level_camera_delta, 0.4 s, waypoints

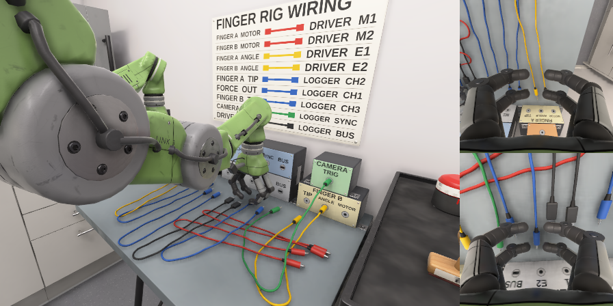R 64 349 604, 1 100 1, -73 0 68, 21, tips 19 -19 131, 18 18 130, -18 18 130, -18 -18 131. L -222 237 695, 1 100 0, -76 0 65, 20, tips 18 18 131, 18 -18 131, -18 -18 131, -18 18 131. Base. Camera 370, 0 32 95, 100 -1 0

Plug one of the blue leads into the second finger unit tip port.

R494499493500499501499t500500500i500500500m500500500r500500500 L500500500500500500501t500500500i500500500m500501500r500499500 B500499500
